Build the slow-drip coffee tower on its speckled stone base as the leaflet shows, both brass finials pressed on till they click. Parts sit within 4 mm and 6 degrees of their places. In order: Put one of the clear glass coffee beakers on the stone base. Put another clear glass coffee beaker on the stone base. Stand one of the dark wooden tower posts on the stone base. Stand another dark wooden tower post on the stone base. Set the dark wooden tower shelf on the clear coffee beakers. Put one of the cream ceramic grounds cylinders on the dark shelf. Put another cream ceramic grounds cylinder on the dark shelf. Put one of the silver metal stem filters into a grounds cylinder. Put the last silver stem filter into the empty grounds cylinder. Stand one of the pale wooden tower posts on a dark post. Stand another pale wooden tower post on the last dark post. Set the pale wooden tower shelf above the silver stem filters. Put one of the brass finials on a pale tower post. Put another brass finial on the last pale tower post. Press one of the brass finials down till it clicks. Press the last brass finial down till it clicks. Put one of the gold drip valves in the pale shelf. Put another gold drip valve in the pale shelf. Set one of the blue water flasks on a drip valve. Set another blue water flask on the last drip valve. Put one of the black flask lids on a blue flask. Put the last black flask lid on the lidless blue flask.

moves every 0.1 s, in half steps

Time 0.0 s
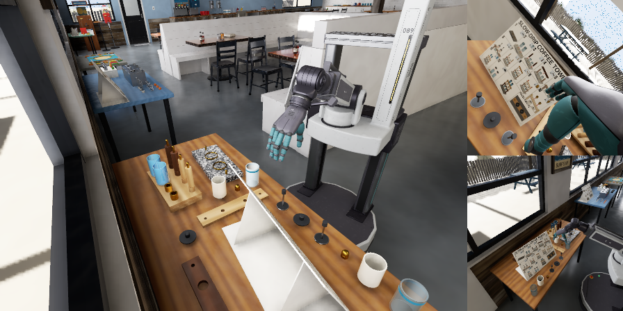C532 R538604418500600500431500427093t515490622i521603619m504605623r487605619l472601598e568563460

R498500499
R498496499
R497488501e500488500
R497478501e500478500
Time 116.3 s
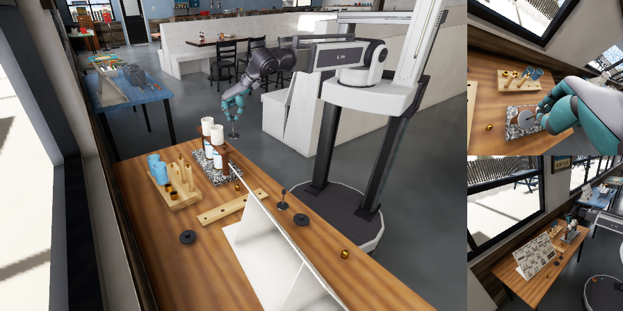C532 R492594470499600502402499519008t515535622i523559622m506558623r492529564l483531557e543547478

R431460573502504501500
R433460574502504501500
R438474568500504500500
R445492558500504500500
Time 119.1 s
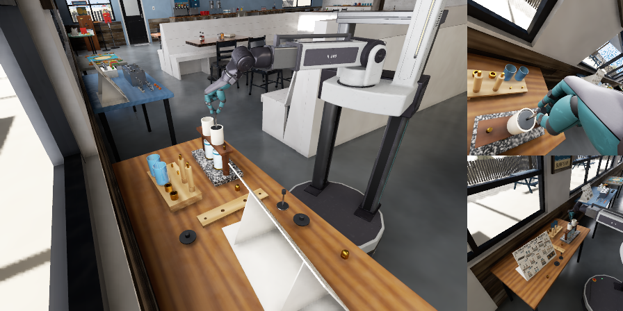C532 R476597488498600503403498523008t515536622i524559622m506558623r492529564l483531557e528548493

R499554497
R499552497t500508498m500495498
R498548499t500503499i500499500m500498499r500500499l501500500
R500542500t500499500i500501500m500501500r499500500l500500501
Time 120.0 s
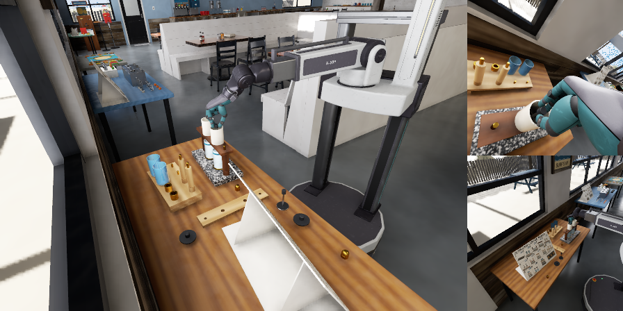C532 R476611488498600503403498523015t515532622i524562623m506562623r492529565l483531557e528560493

Rt500491500i500511501m500510500r500501507
Ri500508500r500501505l500500509
Rr500500503l500500505
Ri500500499r499501503l500501504
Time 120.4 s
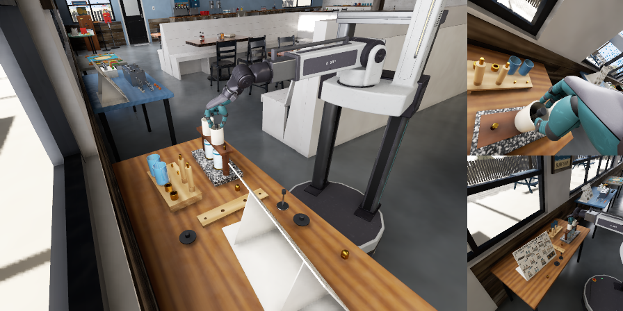C532 R476611488498600503403498523030t515525622i524572623m506571623r492529572l482531564e528560493

R498498499m501501500r499501503l500501503
R498486499t501498501r499501503
R502470496t501498500r500501503l500501502
R521468479r500501503l500501502
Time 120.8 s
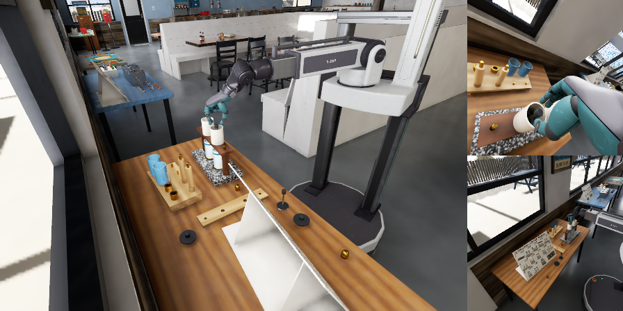C532 R476607487498600503403498523032t515524622i524571623m507571623r491531576l482532567e528557493

R542476458t500501500l500501502
R557498441t500501500l500500504
R566522432r500500501l500500503
R569536431498500499500
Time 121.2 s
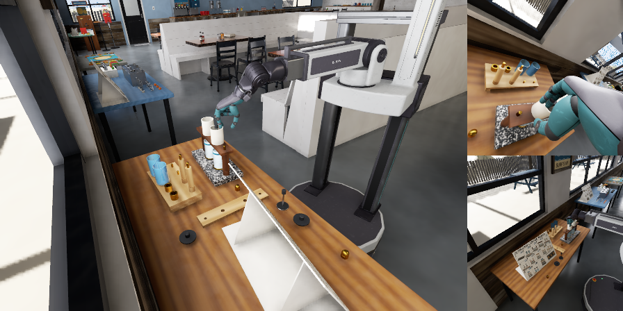C532 R489608475498600503403497523032t515524622i524571623m507571623r491531578l482532570e538557484

R571536432
R571538432
R569538431499498497500
R569538431
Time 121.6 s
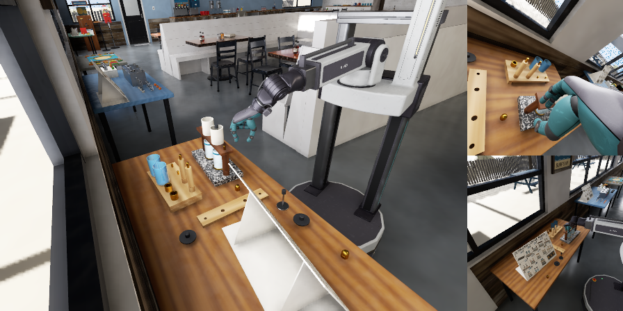C532 R504616460498600502403498523032t515524622i524571623m507571623r491531578l482532570e551563473

R569536431
R569536431497500496500
R569536431
R569538431
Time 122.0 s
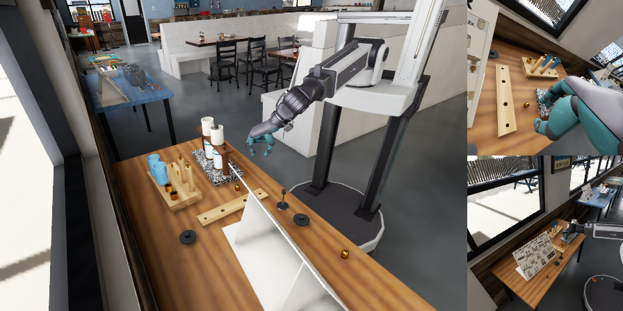C532 R519624445499600501403499523032t515524622i524571623m507571623r491531578l482532570e563569461

R569538431
R568538433
R567540435
R557546443
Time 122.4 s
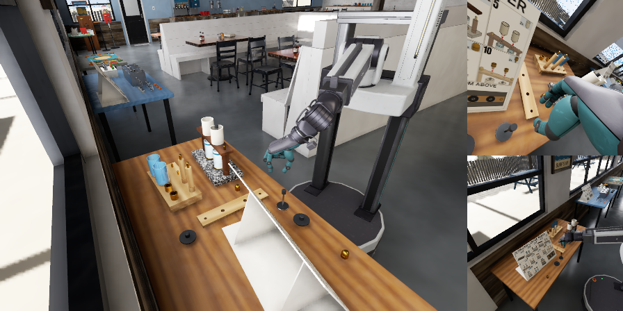C532 R534632431499600501403499523032t515524622i524571623m507571623r491531578l482532570e575576449

R544550455
R526546475497500496500
R509538491
R498524499
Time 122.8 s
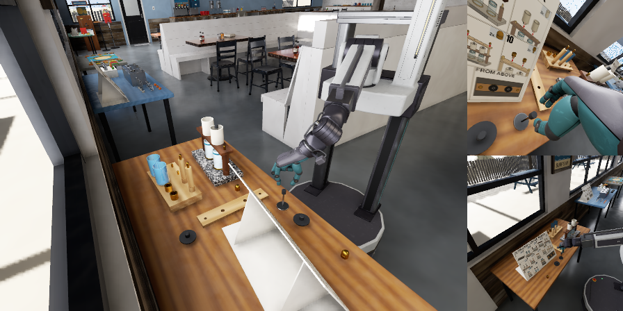C532 R539642426500600501403500523032t515524622i524571623m507571623r491531578l482532570e579584444

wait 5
R497500501
hold
hold
hold
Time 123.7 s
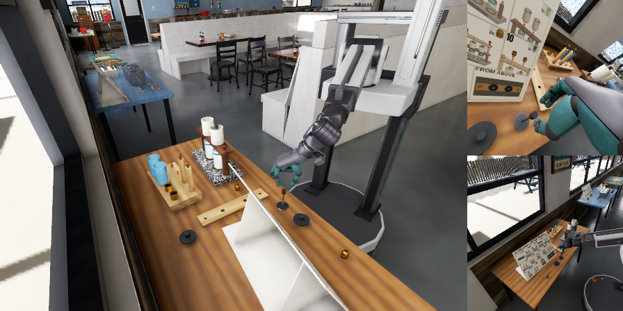C532 R539642426500600500403500523032t515524622i524571623m507571623r491531578l482532570e579584444

R499522502
R499542502500498500500t500502500m500498500
R498544499t500505500i500496500m500495500
R498534499m500495500
